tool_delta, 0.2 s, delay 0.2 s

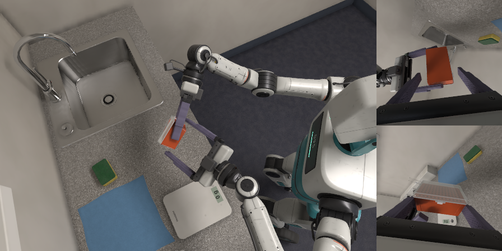R -91 757 334, -33 51 -79, -10 82 57, 120. L -77 736 302, -73 16 66, -55 44 -71, 112. Camera 1003, -6 90 42, 100 7 0

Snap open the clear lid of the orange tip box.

R499497507496510481495 L497502452501501504500
